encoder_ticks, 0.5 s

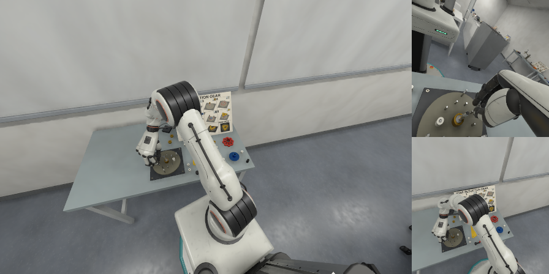R joints -10 40 93 -120 -92 66, 514 187 75, -6 4 -100, -70 71 7, 1, tips 21 55 176, 34 76 178, 8 80 178, -14 61 80, -31 59 72. Torso joints 542. Camera 10 122 804, 56 -30 -77, -47 -88 0
1940,2504,3104,683,1005,2798,1,21,55,176,34,76,178,8,80,178,-14,61,80,-31,59,72,542

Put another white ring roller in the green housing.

1941,2509,3106,681,1022,2780,0,21,63,173,33,71,177,8,75,176,-15,61,80,-30,59,73,542
